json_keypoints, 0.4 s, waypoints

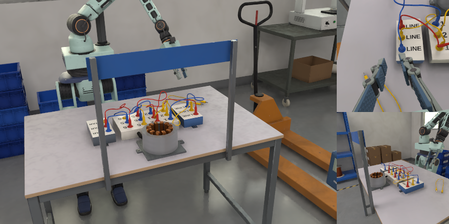R 402 447 989, 62 14 -77, 23 -97 1, 30. Base. Camera 1983 -203 1546, -86 31 -41, 35 94 -3
{"arm": {"points": [327.4, 430.8, 1081.6, 395.9, 471.8, 988.5, 407.6, 423.1, 989.2]}, "base": [0.0, 0.0, 0.000]}

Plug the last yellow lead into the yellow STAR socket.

{"arm": {"points": [299.9, 450.9, 1045.6, 367.6, 520.4, 970.7, 393.7, 477.6, 971.3]}}
